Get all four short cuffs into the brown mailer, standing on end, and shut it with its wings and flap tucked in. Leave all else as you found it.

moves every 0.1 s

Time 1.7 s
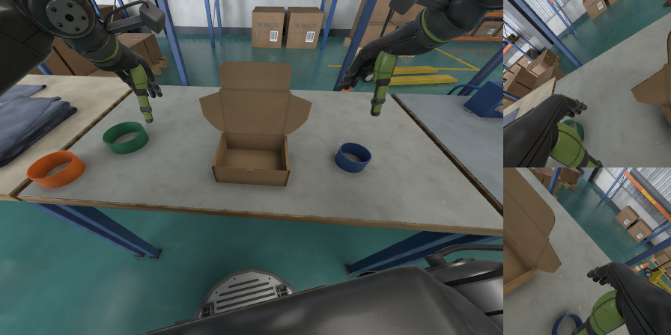C550 R560551344501600499480501598096t515488623i521606624m504606625r487607622l472604602e617512265 L440556348500600500521500402096t515512623i521394624m504394625r487393622l472396602e389539280 E488550

R499499499 L499499499
L498500499501505501500
L496502498501512502500
L493504497502516502500
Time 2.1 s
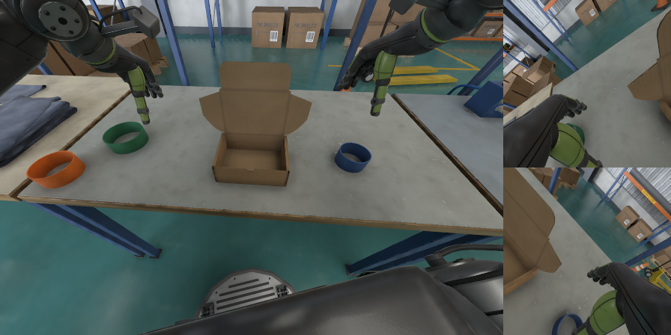C550 R560551344500600499480501598096t515488623i521606624m504606625r487607622l472604602e617512265 L439557348498600502509502400096t515512623i521394624m504394625r487393622l472396602e388540279 E488550

L491506496502518502500
L488508496502518503500
L486509496502518503500
L485510495502518503500
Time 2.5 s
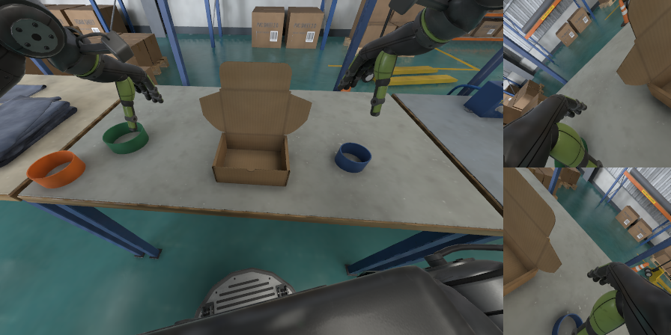C550 R560551344500600499480501598096t515488623i521606624m504606625r487607622l472604602e617512265 L433561347494600506482505402096t515512623i521394624m504394625r487393622l472396602e382545273 E488550

L485510495502518503500
L484511495502517502500
L484512495501517502500
L484511495501518503500
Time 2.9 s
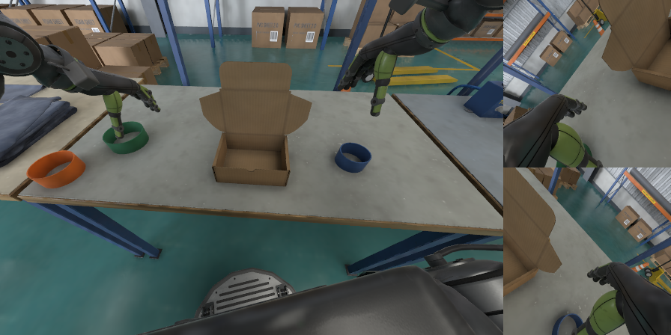C550 R560551344500600499480501598096t515488623i521606624m504606625r487607622l472604602e618512265 L427566345492599510457505410096t515512623i521394624m504394625r487393622l472396602e377550266 E488550

L484510496502518503500
L484511496502518503500
L484512495502518503500e493507485
L484511495502518503500e494505488
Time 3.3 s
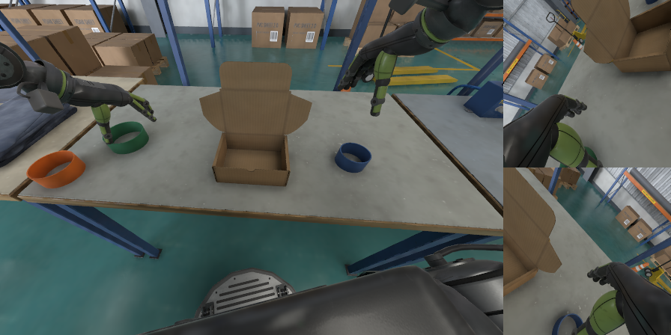C550 R560551344500600499480501598096t515488623i521606624m504606625r487607622l472604602e618512265 L420571343491598515434505425096t515512623i521394624m504394625r487393622l472396602e374554261 E488550

L484511495502518503500
L485510496502518503500
L486510496501517503500
L488508496501518503500
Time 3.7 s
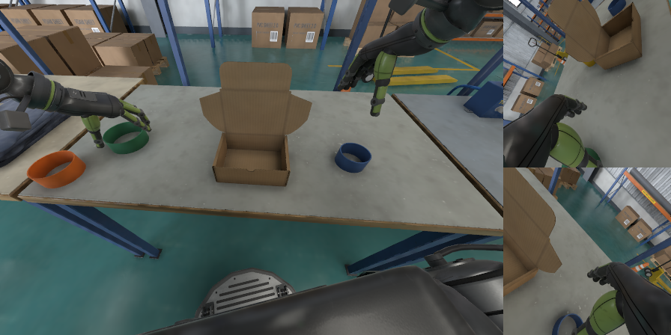C550 R560551344500600499480501598096t515488623i521606624m504606625r487607622l472604602e618512265 L414576342491598519417503445096t515512623i521394624m504394625r487393622l472396602e373557258 E488550

L490506497502518503500
L493505497502518503500
L495504498502518503500
L497501499501513502500
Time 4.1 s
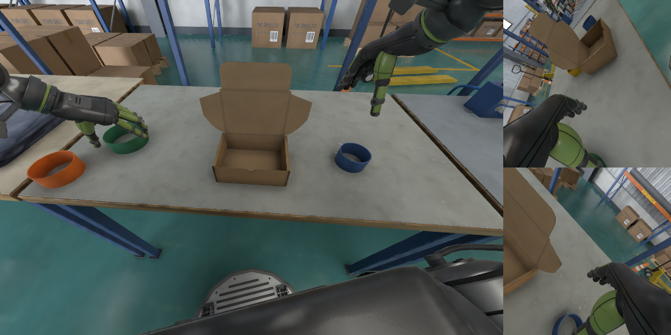C550 R560551344500600499480501598096t515488623i521606624m504606625r487607622l472604602e618512265 L411578341493597525405501469096t515512623i521394624m504394625r487393622l472396602e373559259 E488550

hold
L500499499500501501500
hold
hold
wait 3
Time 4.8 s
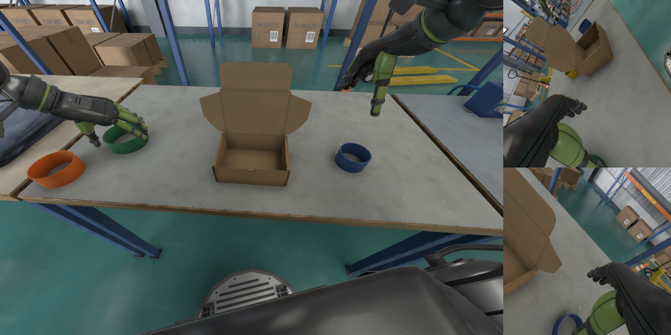C550 R560551344500600499480501598096t515488623i521606624m504606625r487607622l472604602e618512265 L411578341493597525404500471096t515512623i521394624m504394625r487393622l472396602e373559259 E488550

hold
B500501499
B500504493
L499499499 B501511482
B502519469
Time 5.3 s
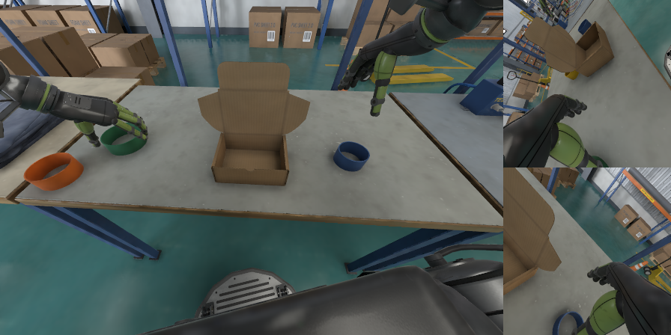C550 R560551344500600499480501598096t515488623i521606624m504606625r487607622l472604602e617512265 L410577341492597525404500471096t515512623i521394624m504394625r487393622l472396602e372559259 E488550

B502526458
R497498499 B503532448
B504537439
B505542432
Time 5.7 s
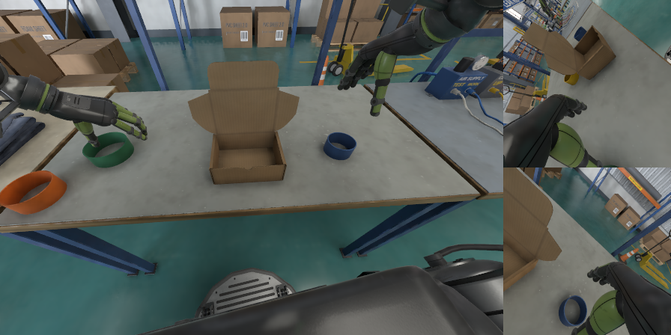C550 R560551344500600499480501598096t515488623i521606624m504606625r487607622l472604602e617512265 L410578341493597525404500471096t515512623i521394624m504394625r487393622l472396602e373559259 E488550

B505545427
B505546424
B506547423
B506547423
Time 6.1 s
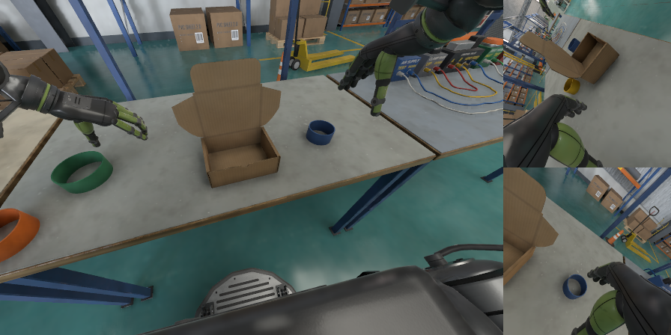C550 R561551344500600499480501598096t515488623i521606624m504606625r487607622l472604602e618512266 L411578341493597525404500471096t515512623i521394624m504394625r487393622l472396602e373559260 E488550

B505545426
B505542430
B504539437
B503534445
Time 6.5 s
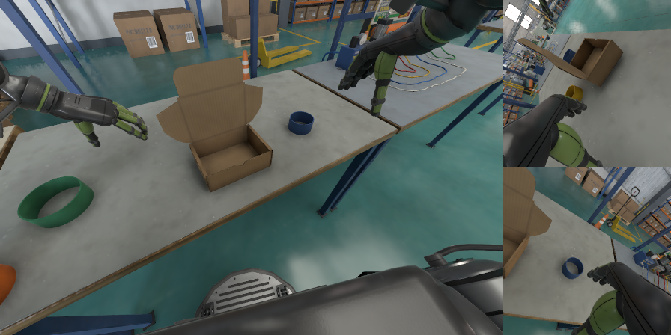C550 R561551344500600499480501598096t515488623i521606624m504606625r487607622l472604602e618512265 L411578341493597525404500471096t515512623i521394624m504394625r487393622l472396602e374559260 E488550

B503527455
B502521466
B501514478
B500506490
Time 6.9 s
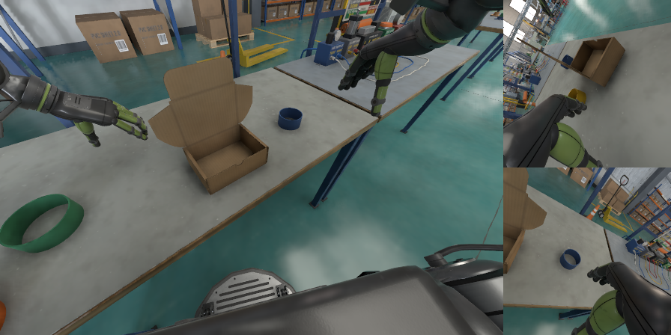C550 R561551344501600499480501598096t515488623i521606624m504606625r487607622l472604602e618512265 L411578341493597524404500471096t515512623i521394624m504394625r487393622l472396602e374559259 E488550

hold
hold
B500500500
R502499500
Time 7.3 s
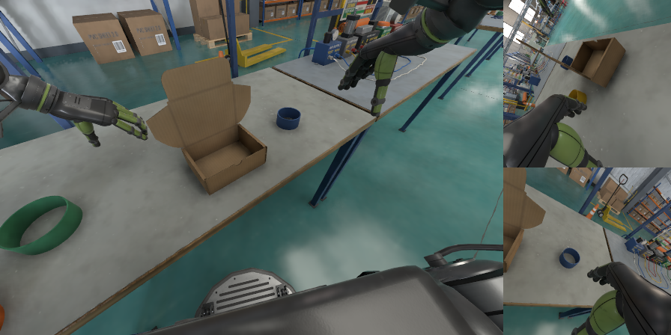C550 R560551344500600499480501598096t515488623i521606624m504606625r487607622l472604602e617512265 L410578341492597525404500471096t515512623i521394624m504394625r487393622l472396602e373559259 E488550

R508498501501501501500
R517498503502501501500
R525499504503501502500e512518493
R530502505503501502500e514523492
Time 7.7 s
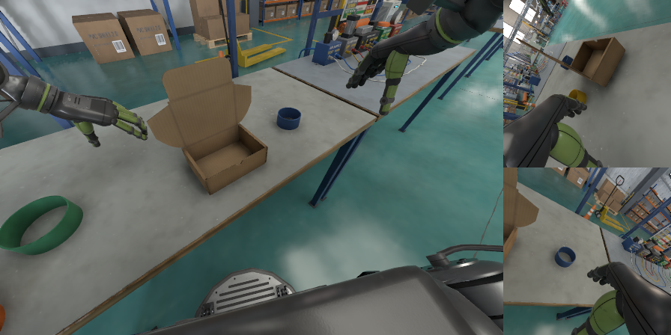C550 R567551345499600502482498598096t515488623i521606624m504606625r487607622l472604602e621517263 L411578341493597525404500471096t515512623i521394624m504394625r487393622l472396602e373559259 E488550

R533504507503500502500e515529494
R534509508502499503500e515535498
R533514509502499503500e515541500
R529520510502497502500e512544504
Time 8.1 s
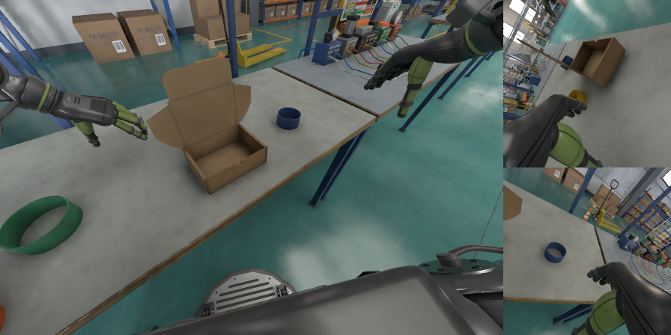C550 R581555349494600505481494598096t515488623i521606624m504606625r487607622l472604602e628533262 L411578341493597525404500471096t515512623i521394624m504394625r487393622l472396602e373559259 E488550

R522525513502494502500e508546510
R512528516501491501500e504546517
R500529519501489500500e498545525
R489530522501487498500e493542531 Le499500500
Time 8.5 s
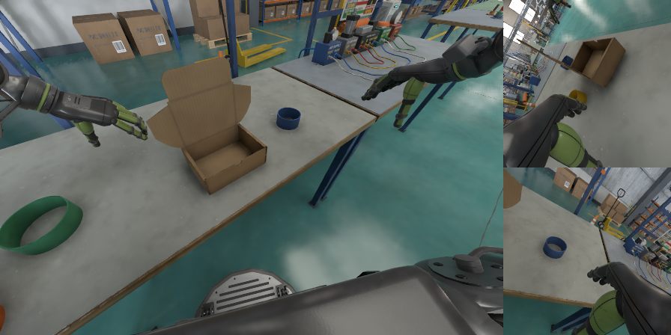C550 R586567356491599506469491595096t515488623i521606624m504606625r487607622l472604602e629553269 L411578341493597525404500471096t515512623i521394624m504394625r487393622l472396602e373559259 E488550

R479527524502485497500e487538536
R469520525503483495500e482530540
R462516524503482494500e479522540
R458510522504481492500e476515540
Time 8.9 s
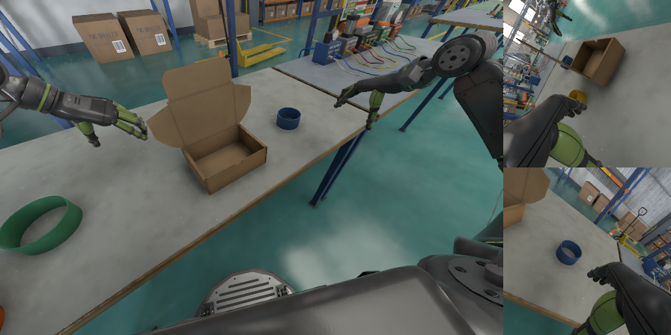C550 R575577367495600507446491584096t515488623i521606624m504606625r487607622l472604602e622566285 L411578341492597525404500471096t515512623i521394624m504394625r487393622l472396602e373559259 E488550

R456505520505481491500e474508539
R457500517505483491500e474503535
R460496513505485491500e476498530
R465495510506486491500e478495526
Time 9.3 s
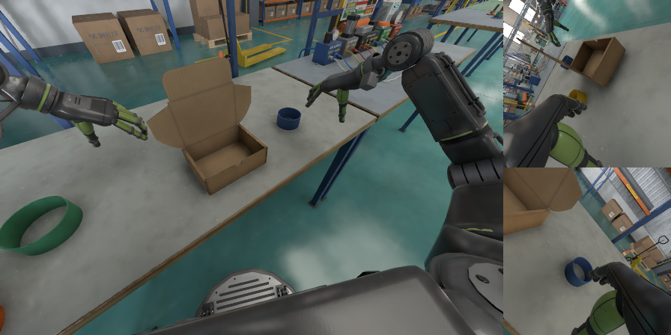C550 R557578375506599514425496566096t515488623i521606624m504606625r487607622l472604602e611568301 L411578341492597525404500471096t515512623i521394624m504394625r487393622l472396602e373559259 E488550

R471494508505489492500e481494521
R478494505504492494500e485496515
R486495503503494496500e490495510
R493497501e495497505
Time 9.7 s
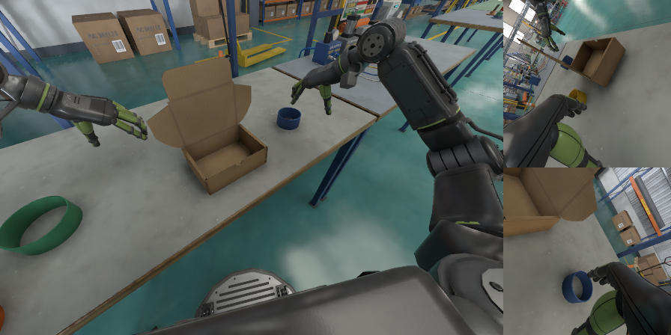C550 R547576378514597521417500555096t515488623i521606624m504606625r487607622l472604602e605565308 L411578341493597525404500471096t515512623i521394624m504394625r487393622l472396602e374559259 E488550

hold
R500499499500500500500
hold
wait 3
R501498498
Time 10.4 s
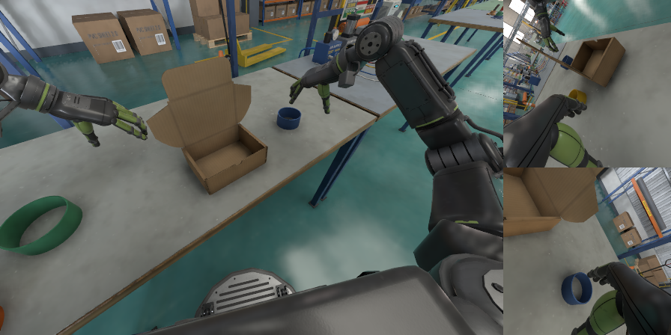C550 R547576378514597521416500555096t515488623i521606624m504606625r487607622l472604602e604565308 L411578341493597525404500471096t515512623i521394624m504394625r487393622l472396602e373559259 E488550

hold
hold
hold
L510501507500502500500t500498500i500501500m500501500r500502500l500501501
L520503515500505500500t500492502i500504501m500502500
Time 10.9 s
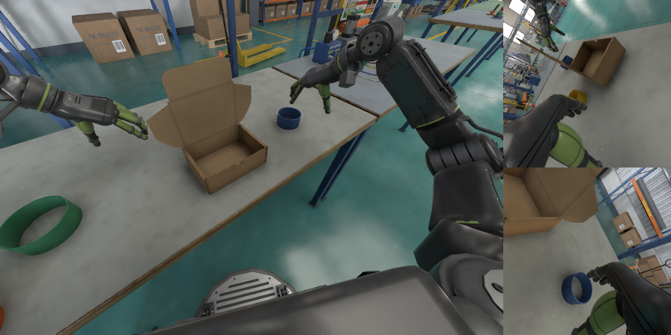C550 R547575378514597521416500555096t515488623i521606624m504606625r487607622l472604602e605565308 L412578342493597525404500472096t515512623i521395624m504394625r487394622l472396602e374559261 E488550

L530504523500506500500t500495501i500503501m500503500
L536505527500506500500t500501500i500499500m500501500
L540506529501506500500t500504499
L540506530501506500500i500499500e527499534
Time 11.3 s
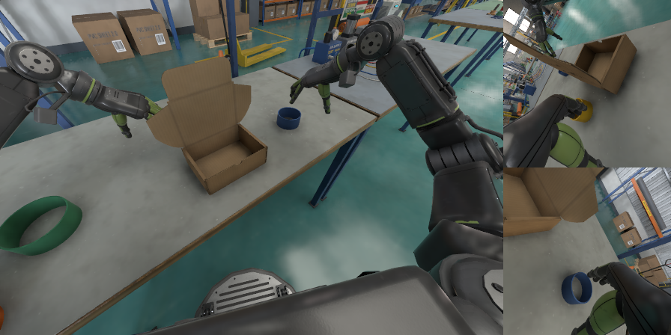C550 R547576378514597521416500555096t515488623i521606624m504606625r487607622l472604602e604565308 L426581353495597525402500481096t515509624i521396625m504396625r488395622l472397603e383560274 E488550

L539506530501506500500e530497534
L539506530500506500500e534497533
L538506529500506500500
L536505528501506500500
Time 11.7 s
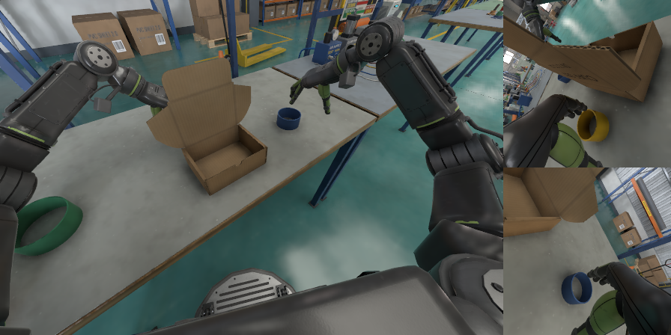C550 R547576378514597521416500555096t515488623i521606624m504606625r487607622l472604602e604565308 L443584367498597525401500490096t515511623i521396625m504396625r488395622l472397603e397559289 E488550

L529504522501505500500
L520502514501505500500
L509500506
L502499501
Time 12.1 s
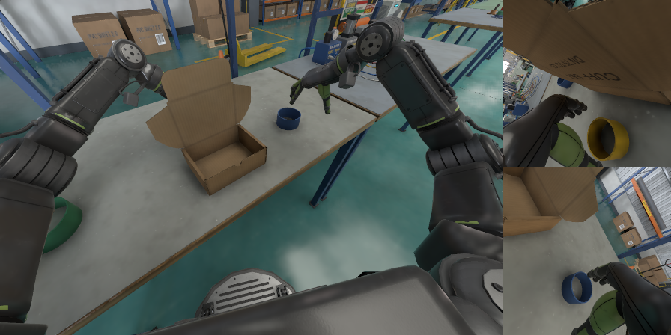C550 R547576378514597521416500555096t515488623i521606624m504606625r487607622l472604602e604565308 L453586374499597525400500497096t515511623i521396625m504396625r488395622l472397603e408558296 E488550

hold
hold
L500512499t500495501i500505501m500505500r500505500l500502501
L500524499
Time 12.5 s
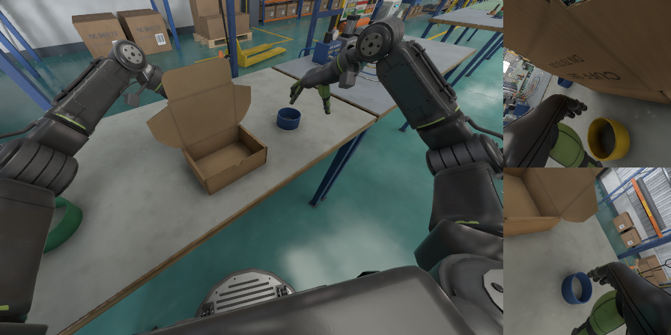C550 R547576378514597521416500555096t515488623i521606624m504606625r487607622l472604602e604565308 L453587374499597526400500496096t515509624i521397625m504397625r488396622l472397603e408559296 E488550

L500528498i500502500m500500501r500504500l500503502
L500524498t500492501i500502500m500500501
L500514498t499500500i500499500m500500499l500499500
L499504499t500496501i500502501m500503500l500501500
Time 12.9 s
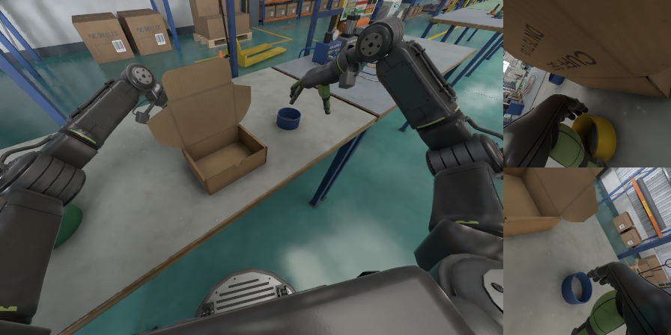C550 R547576378514597521416500555096t515488623i521606624m504606625r487607622l472604602e604565308 L453598374499597526400500496087t515502625i521401626m504399626r488400622l472400605e407565295 E488550

Lt500503500i500501500m500502500
Li500501500m500501500
Lt500497499i500503499m500505499r500506500l500505502
Lt500490499i500510499m500511499r500512500l500512503
